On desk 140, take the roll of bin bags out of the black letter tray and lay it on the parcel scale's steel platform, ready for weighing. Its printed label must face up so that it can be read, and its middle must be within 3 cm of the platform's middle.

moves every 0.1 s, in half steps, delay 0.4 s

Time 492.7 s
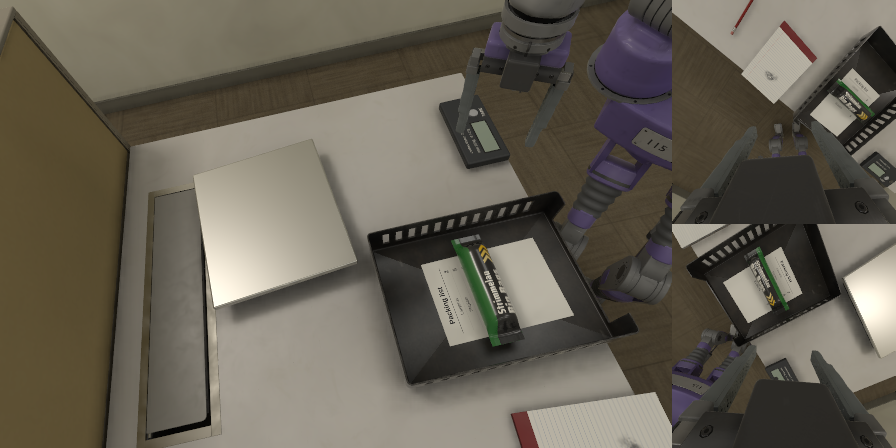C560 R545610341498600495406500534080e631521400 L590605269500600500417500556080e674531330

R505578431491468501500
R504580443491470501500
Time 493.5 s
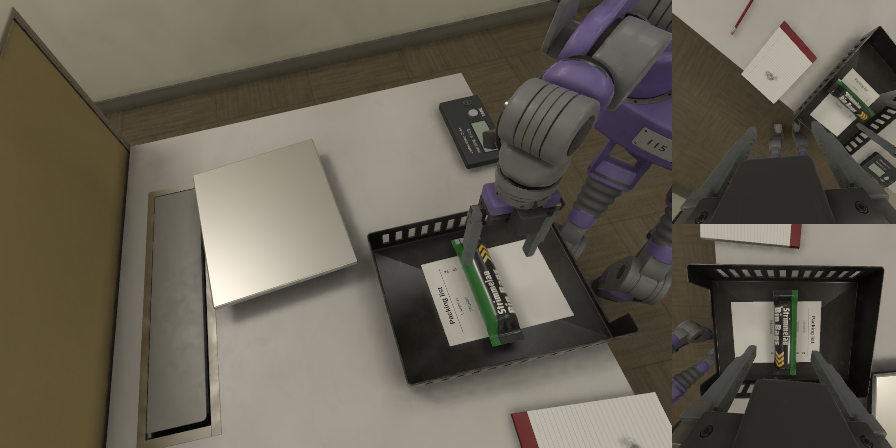C560 R547642311502599484401500487080e610527381 L590605269500600500417500556080e674531330

hold
R500502500
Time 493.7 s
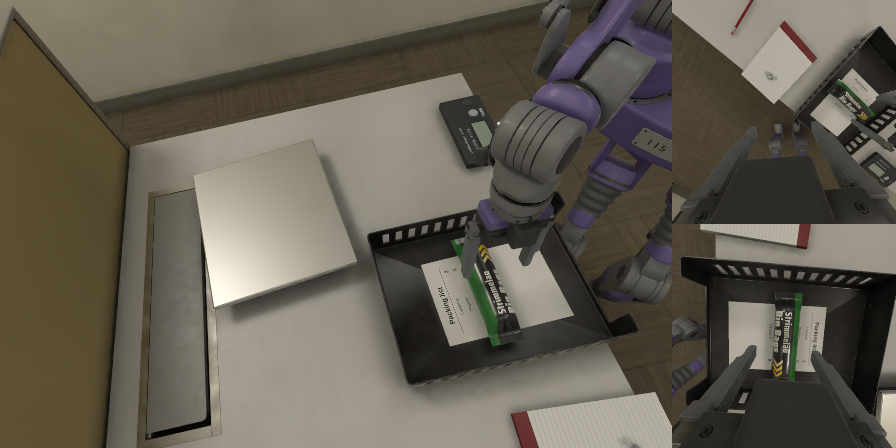C560 R547647310503599483402500482080e607529378 L590605269500600500417500556080e674531330

R498512499
R497526497
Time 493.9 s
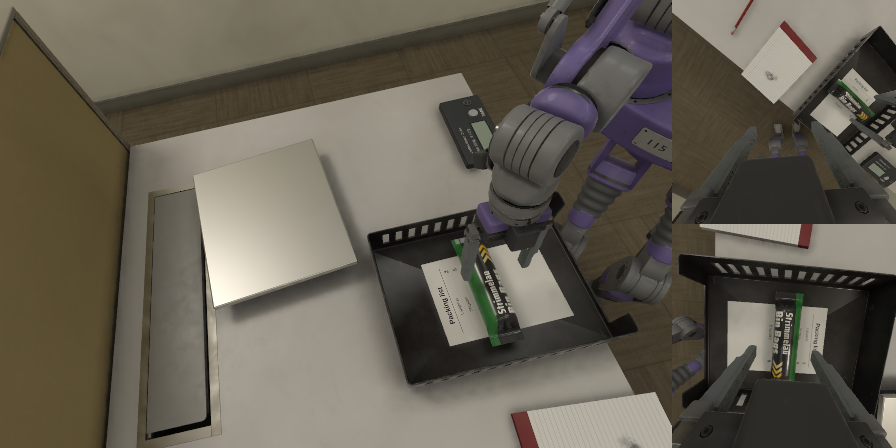C560 R547648310503599483402500482080e606529378 L590605269500600500417500556080e674531330

R498544495
R500556494
R500554494
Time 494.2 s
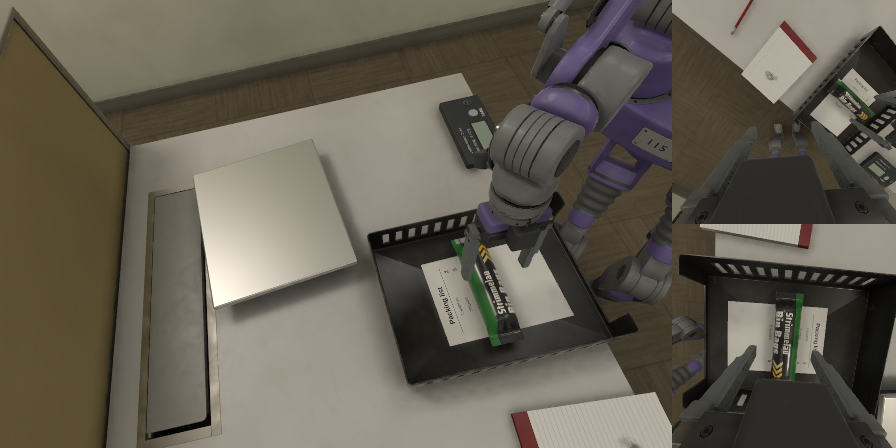C560 R547648310503599483402500482080e606529377 L590605269500600500417500556080e674531330

R500546494500500500482
R502534496
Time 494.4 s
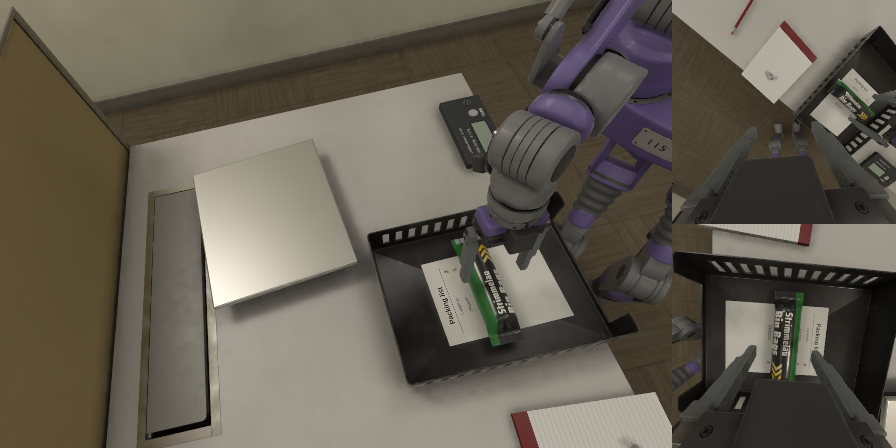C560 R547650309503599483402500482080e604531376 L590605269500600500417500556080e674531330

R501522498
R500512500
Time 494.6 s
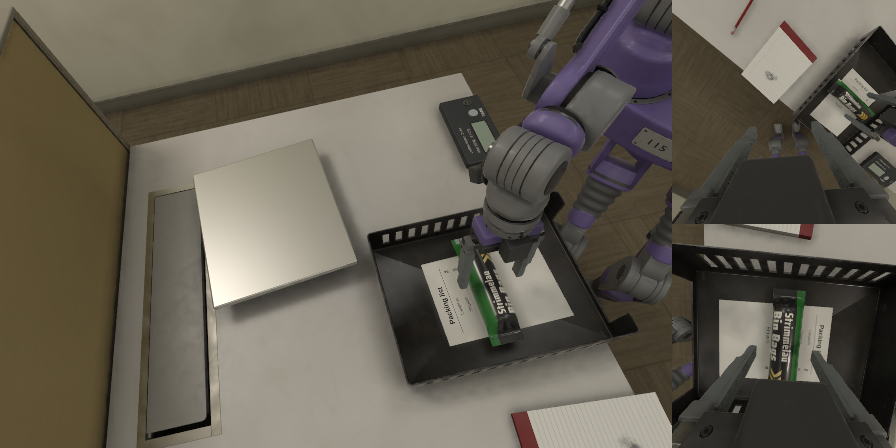C560 R547657309503598483402500482080e602533373 L590605269500600500417500556080e674531330

R500504500
hold
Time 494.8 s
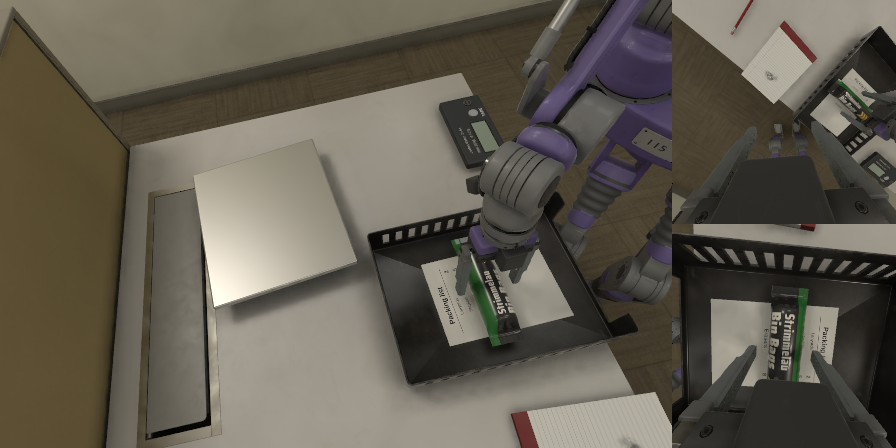C560 R547662308503598483402500482080e599535370 L590605269500600500417500556080e674531330

R500500500500500500484
R500500500
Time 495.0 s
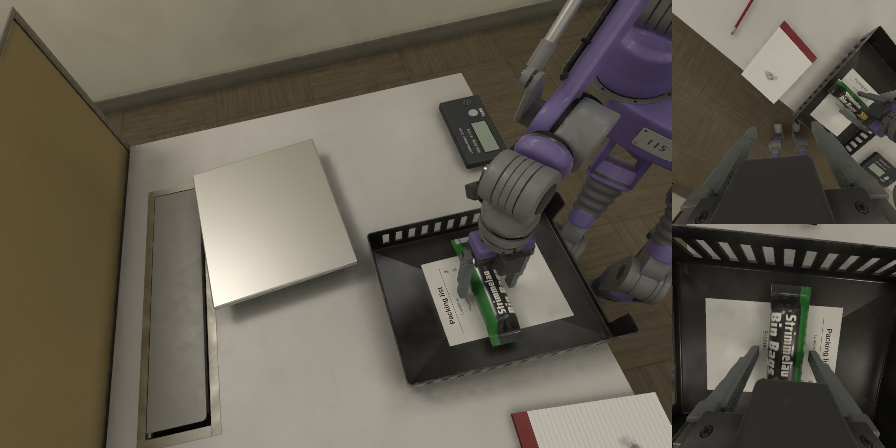C560 R547664308503598483402500482064e598537369 L590605269500600500417500556080e674531330

hold
hold
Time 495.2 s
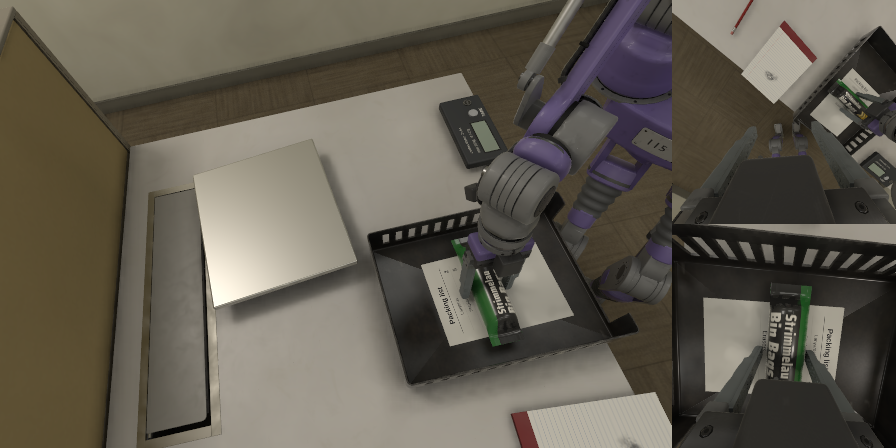C560 R547665308503598483402500482062e597537369 L590605269500600500417500556080e674531330

R500500500500500500495
hold
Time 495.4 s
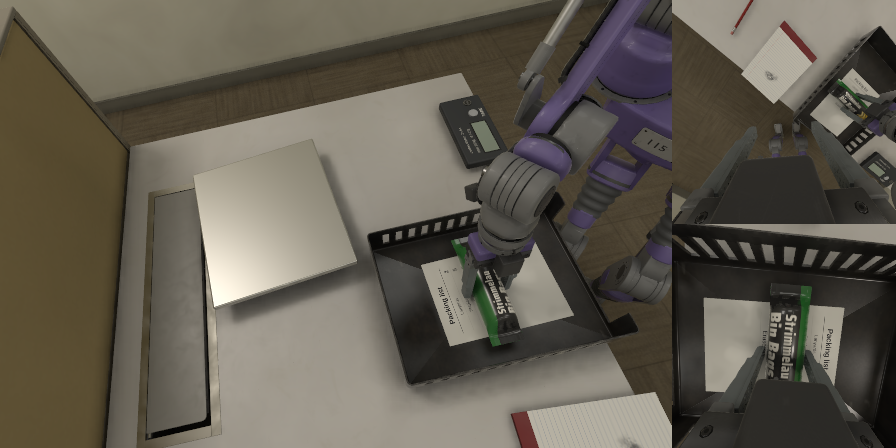C560 R547665308503598483402500482050e597537369 L590605269500600500417500556080e674531330

hold
R500482500
R500460500
R497430501
R492410503
R486424507
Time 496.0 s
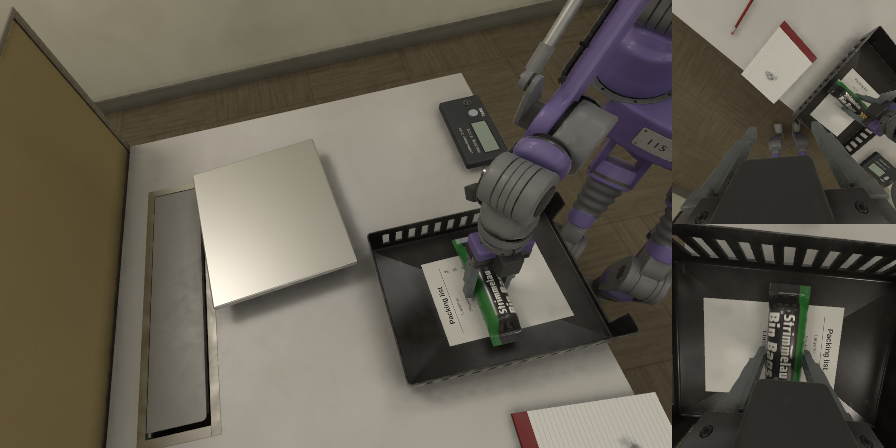C560 R547665308503598483402500482050e597537369 L590605269500600500417500556080e674531330

R482450508
R487476505
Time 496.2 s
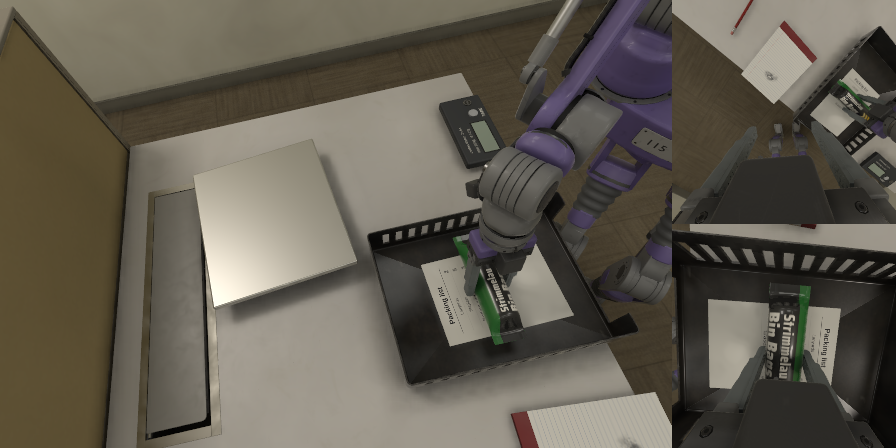C560 R547661308503599483402500482050e599535371 L590605269500600500417500556080e674531330

R495492502
hold
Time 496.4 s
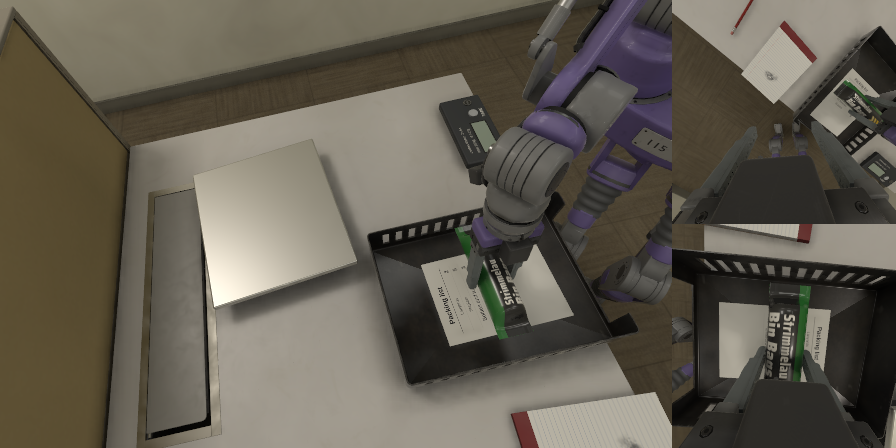C560 R546651308503599483402500482050e603531375 L590605269500600500417500556080e674531330

hold
R484496506500506500500
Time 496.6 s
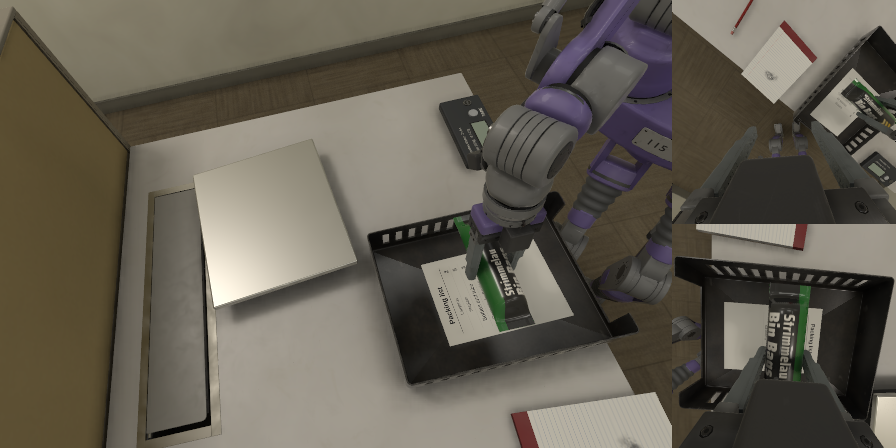C560 R544646309503599483402500482050e605530377 L590605269500600500417500556080e674531330

R466492514500512500500
R442486524500520500500
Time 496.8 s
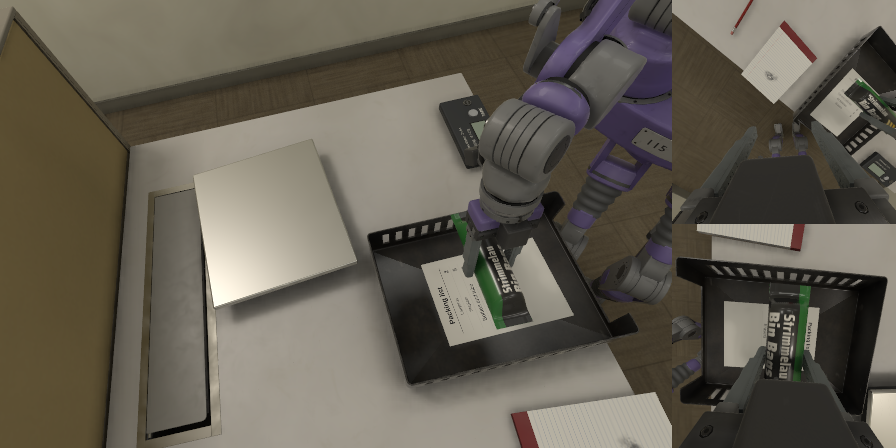C560 R544645309503598483402500482050e605530378 L590605269500600500417500556080e674531330

R422484532500526500500
R406482539500530500500
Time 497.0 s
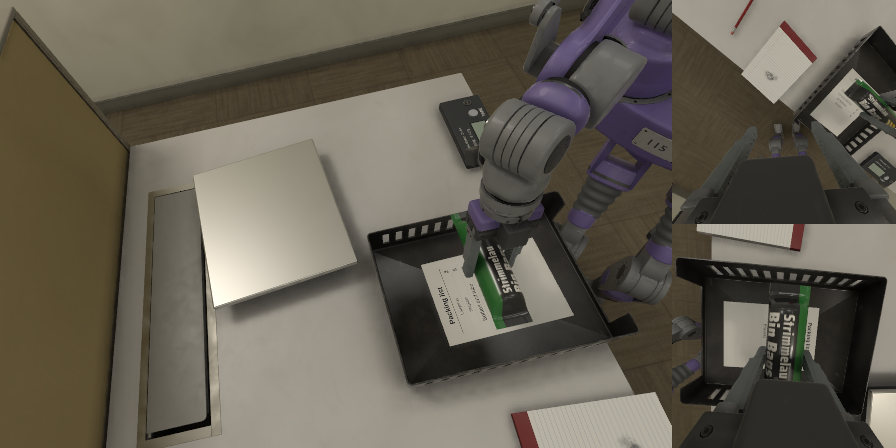C560 R543645309503598483402500482050e605530378 L590605269500600500417500556080e674531330

R401484541500534500500
R400484543499534502500
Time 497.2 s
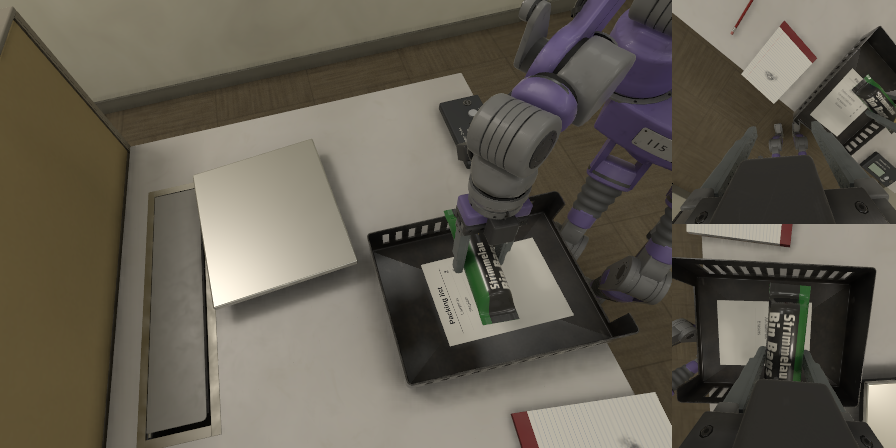C560 R539644311502599483401500488050e604530378 L590605269500600500417500556080e674531330

R400486543499534502500
R400488543500534500500
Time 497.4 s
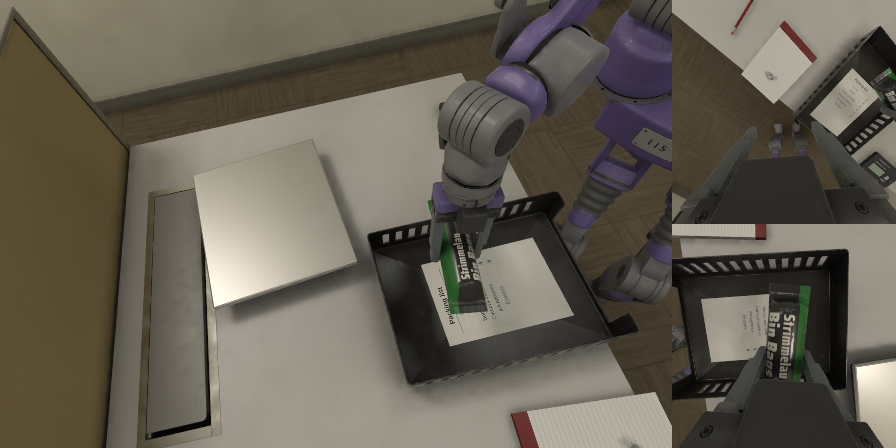C560 R529642315501598483400500499050e602531378 L590605269500600500417500556080e674531330

R400490543502534501500
R398492542501534503500
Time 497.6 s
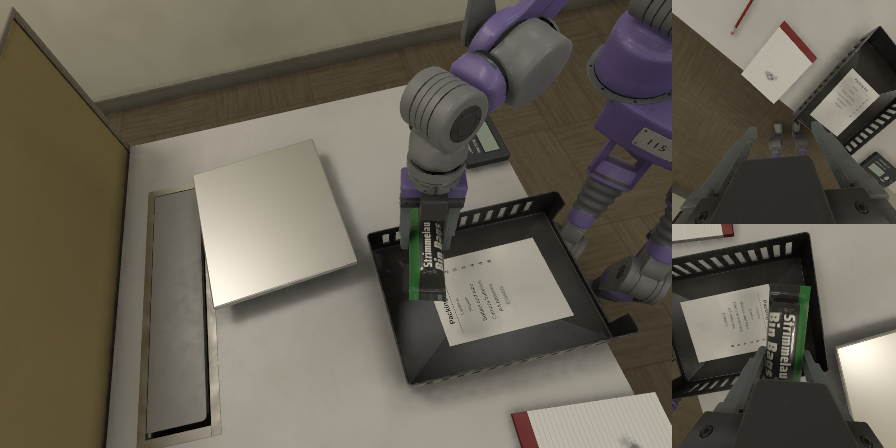C560 R518640319499598483401501512050e598532378 L590605269500600500417500556080e674531330

R398494542499534502500
R399498544500534500500
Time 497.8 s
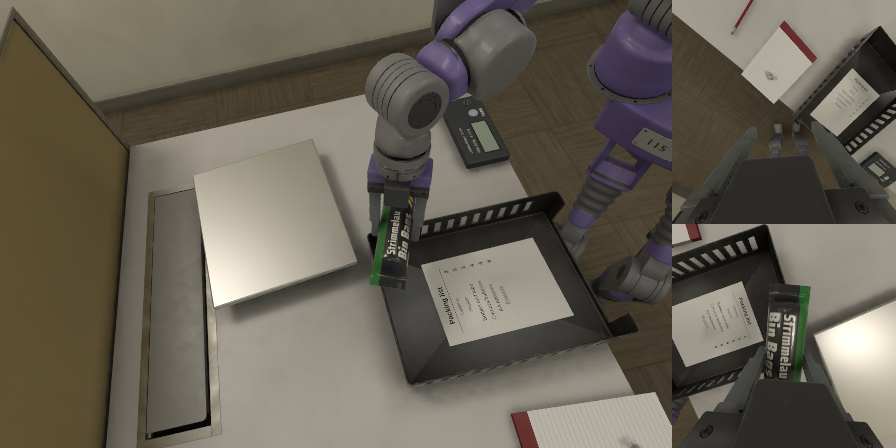C560 R507639324496598483403501525050e594534379 L590605269500600500417500556080e674531330

R399504544500534500500
R400510543499534502500
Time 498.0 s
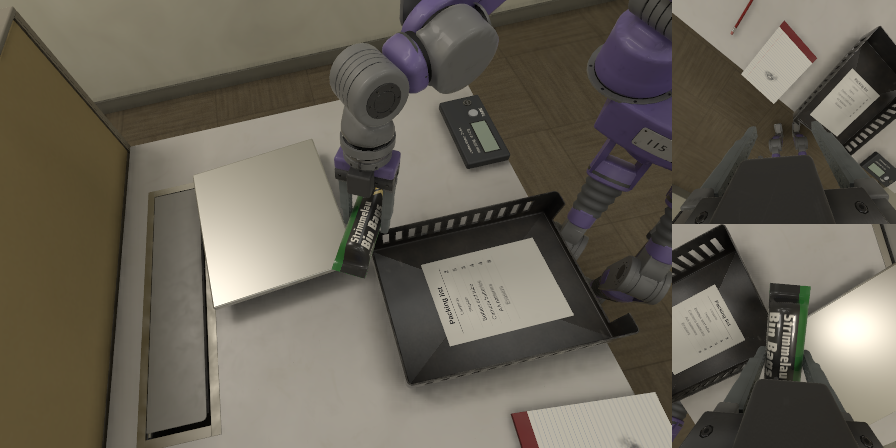C560 R496638329494599484407500537050e588537379 L590605269500600500417500556080e674531330

R403518540499534502500
R411532537501532503500
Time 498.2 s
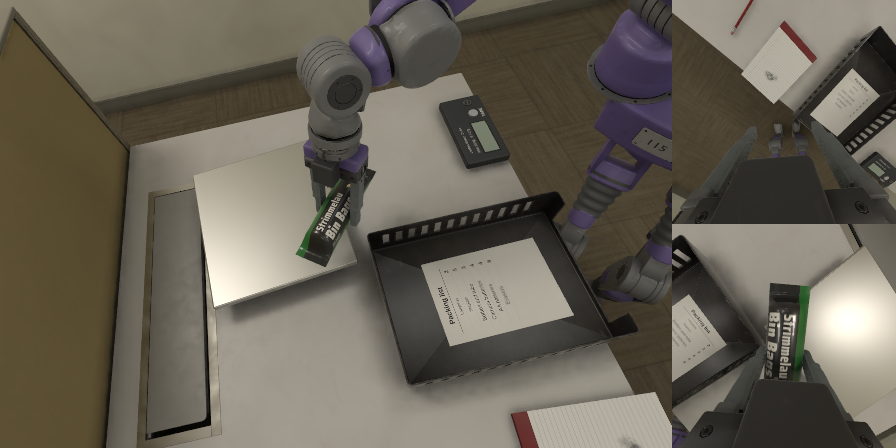C560 R485638334492599485413500549050e583541379 L590605269500600500417500556080e674531330

R422542530502528501500
R447546519500520500500
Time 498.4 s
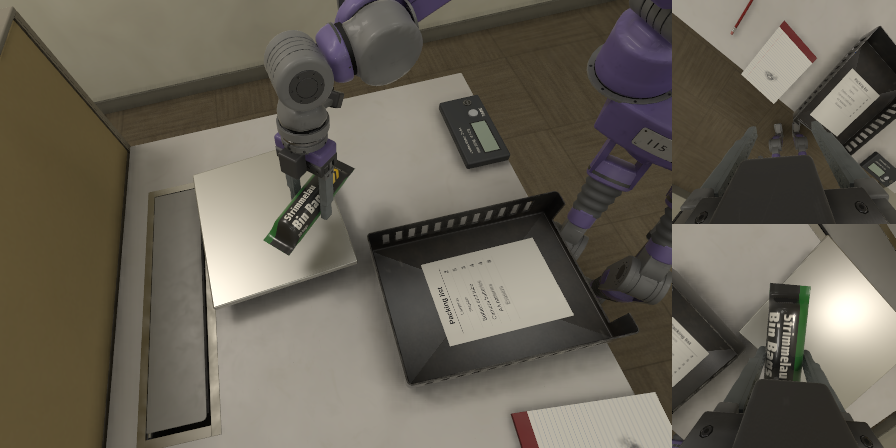C560 R474638338490599486420501559050e576547379 L590605269500600500417500556080e674531330

R470546509499512502500
R488536504499506502500
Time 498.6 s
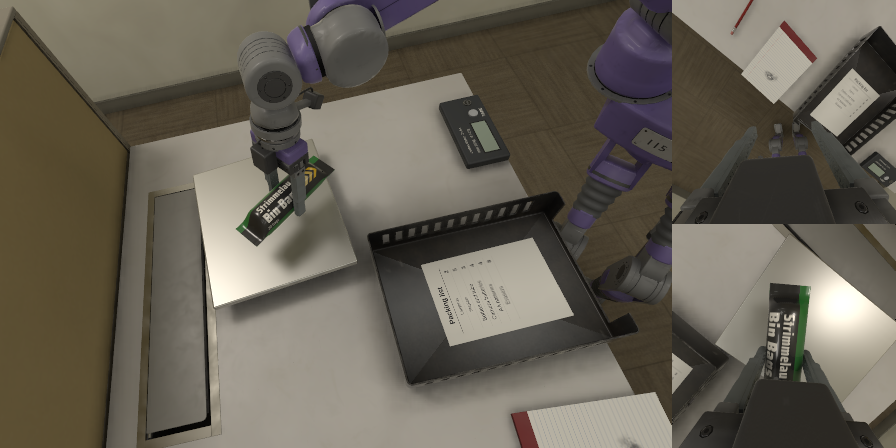C560 R463641343488598487428501569050e569554380 L590605269500600500417500556080e674531330

R497524501
R500510500
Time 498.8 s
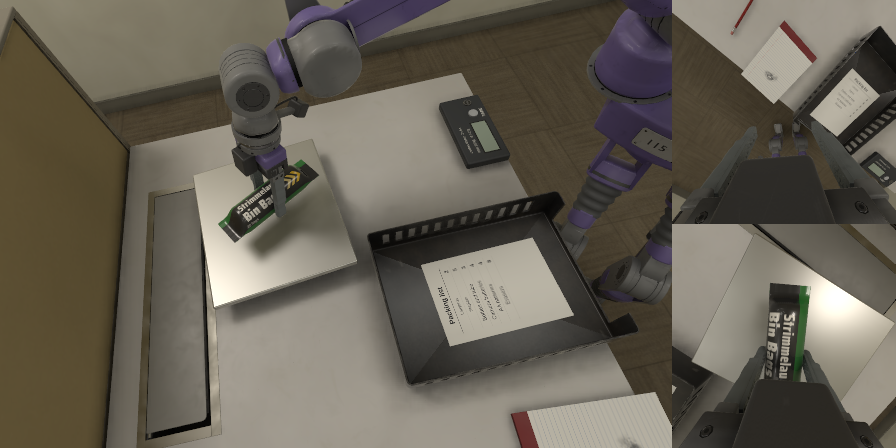C560 R455646346487599489435500576050e563562381 L590605269500600500417500556080e674531330

hold
hold
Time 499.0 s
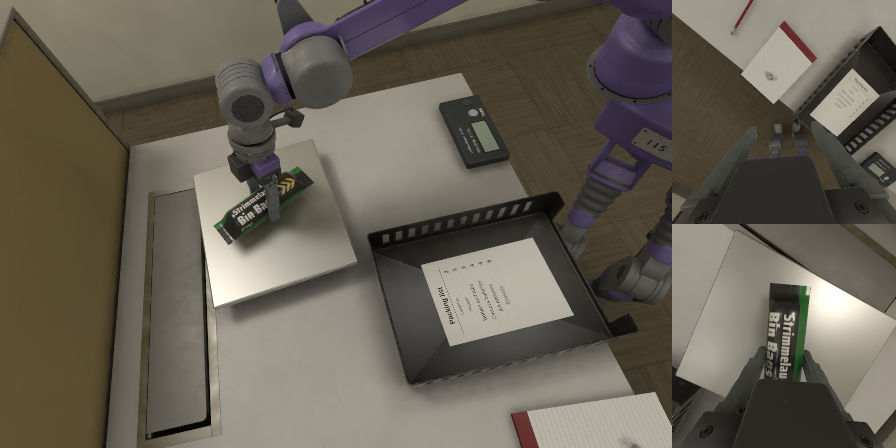C560 R453651346486598489438500578050e560567381 L590605269500600500417500556080e674531330

R500502500500500500514
hold
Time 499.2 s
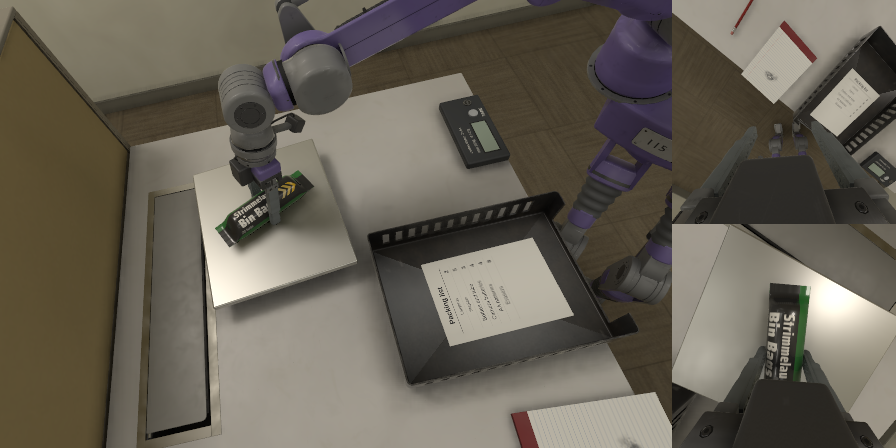C560 R453654347486598489438500579050e559569381 L590605269500600500417500556080e674531330

hold
R500500500
R502490501500500500516
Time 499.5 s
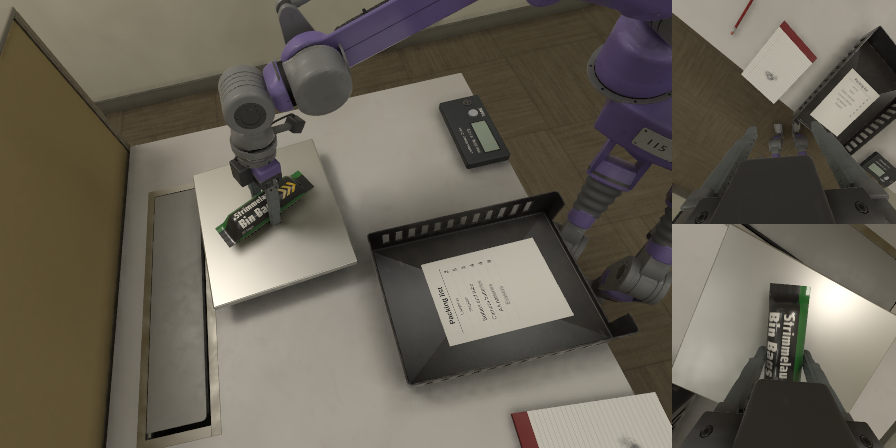C560 R453654347486598489438500579050e559569381 L590605269500600500417500556080e674531330

R504472502
R508446506
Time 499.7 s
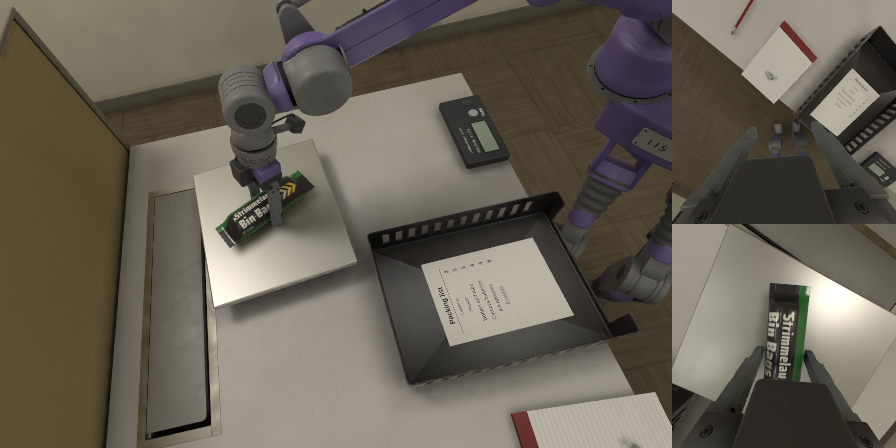C560 R453654347486598489438500579064e559569381 L590605269500600500417500556080e674531330

R514418512
R525402519
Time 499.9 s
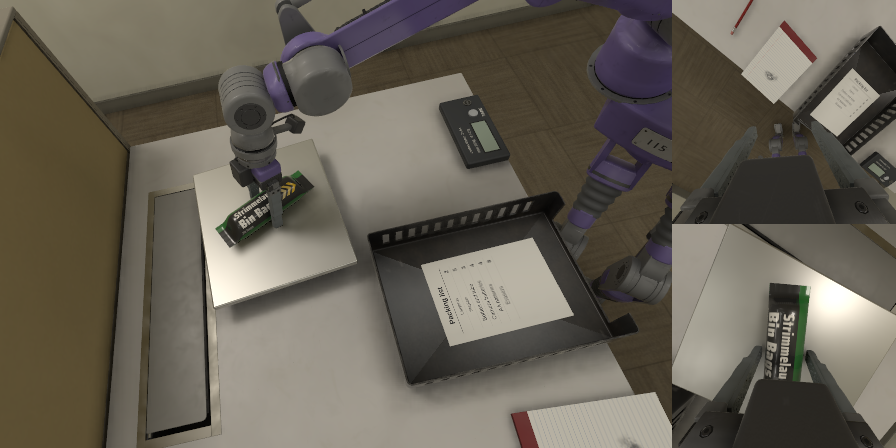C560 R453654347486598489438500579070e559569381 L590605269500600500417500556080e674531330

R535398525
R536414528
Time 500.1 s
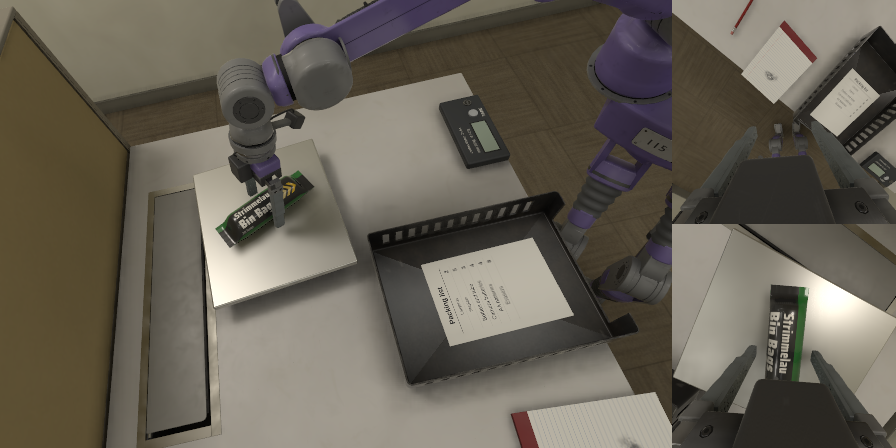C560 R453650347486598489438500579080e560568381 L590605269500600500417500556080e674531330

R532442526
R521468517
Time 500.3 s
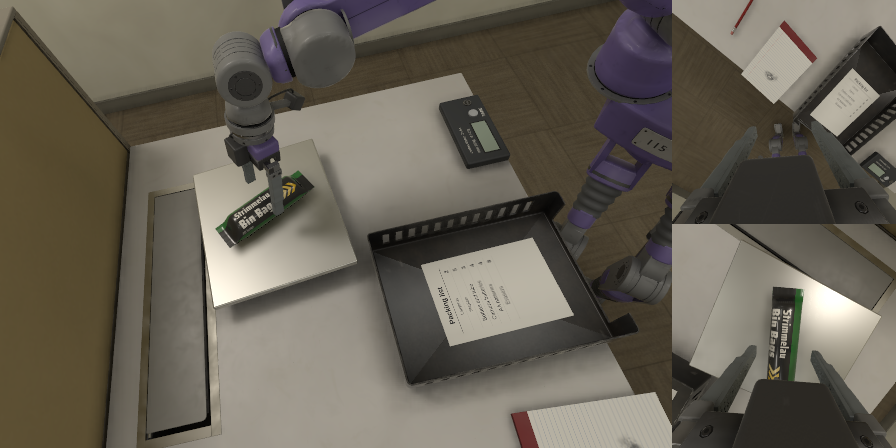C560 R455640349486598489438500579080e562563382 L590605269500600500417500556080e674531330

R508488506
hold
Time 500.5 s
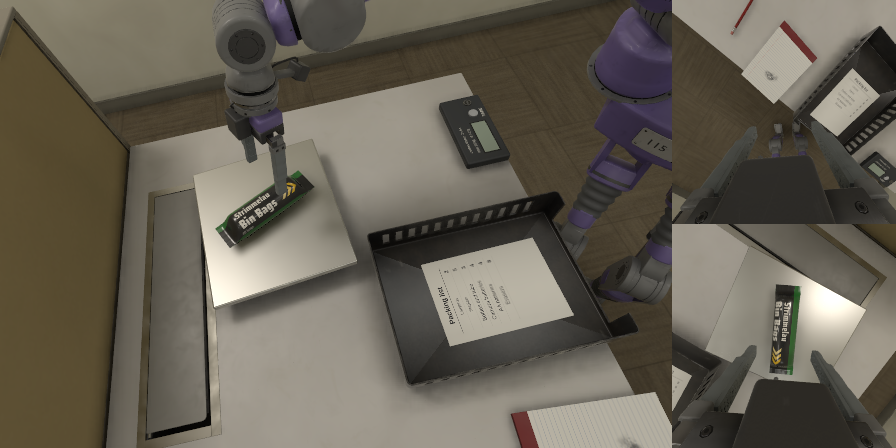C560 R459629351486598489438500579080e567555383 L590605269500600500417500556080e674531330

hold
hold
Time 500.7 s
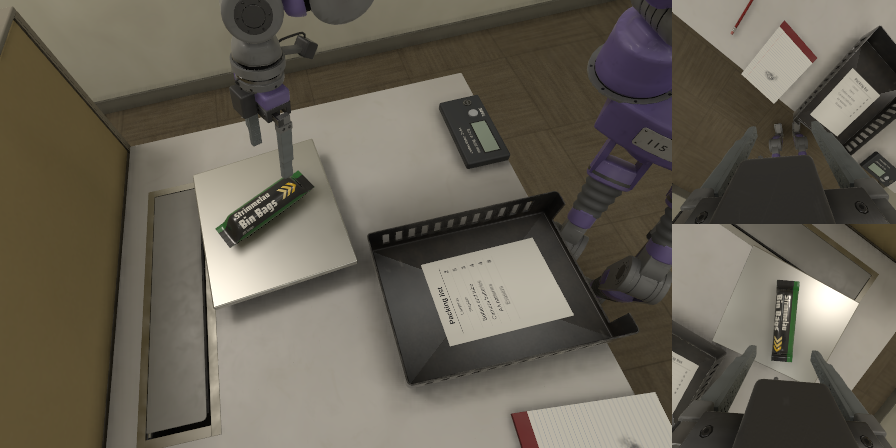C560 R462624354486598489438500579080e571550385 L591605269500600500417500556080e674531330

hold
hold
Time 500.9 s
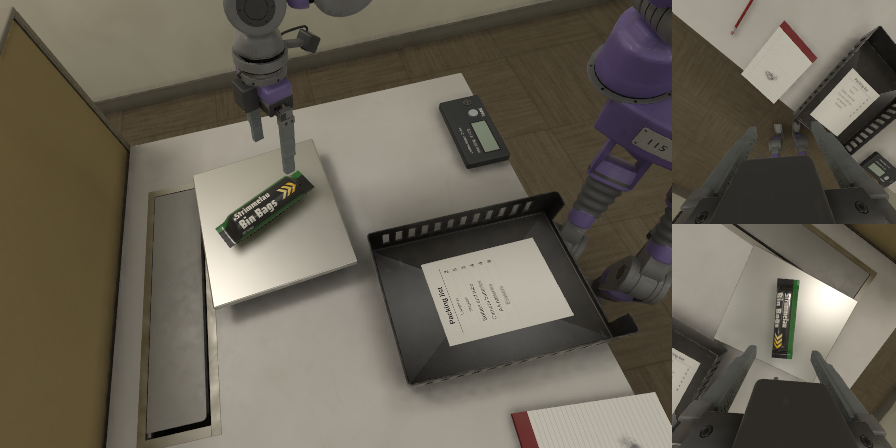C560 R463623354486598489438500579080e572548385 L590605269500600500417500556080e674531330

R500500500
hold
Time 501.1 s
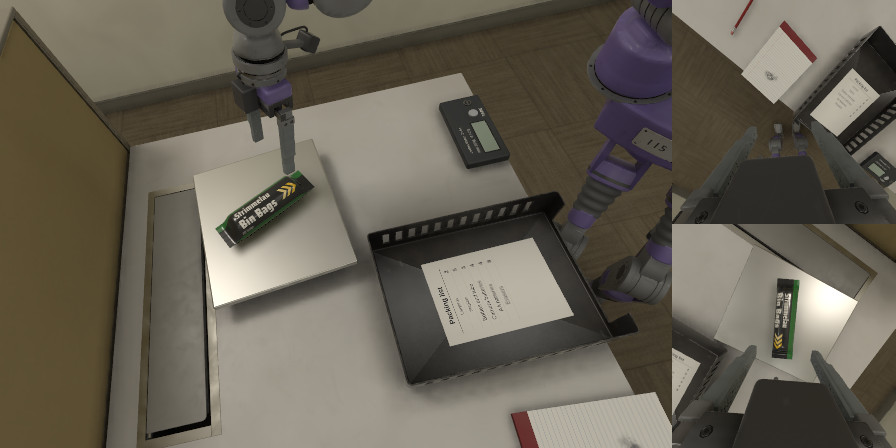C560 R463623354486598489438500579080e572548385 L590605269500600500417500556080e674531330

hold
hold
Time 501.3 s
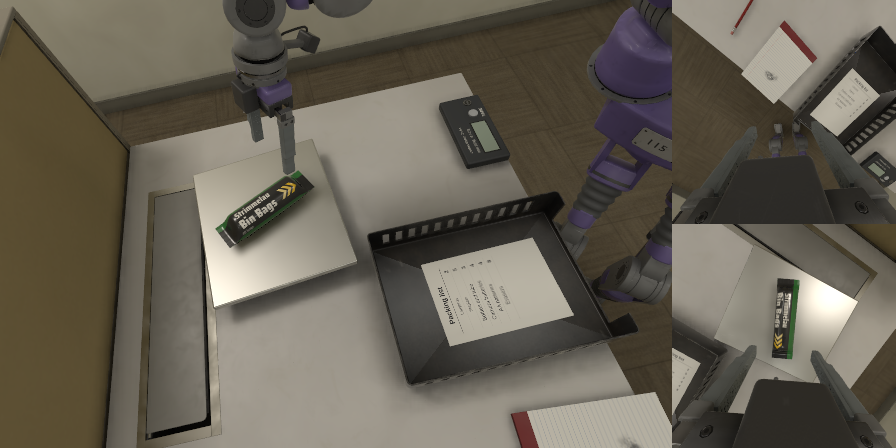C560 R463623354486598489438500579080e572548385 L590605269500600500417500556080e674531330

hold
hold
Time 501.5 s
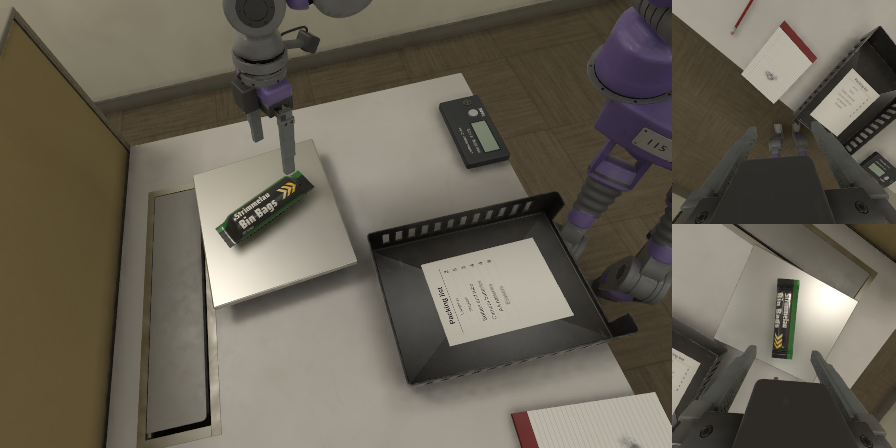C560 R463623354486598489438500579080e572548385 L590605269500600500417500556080e674531330

done
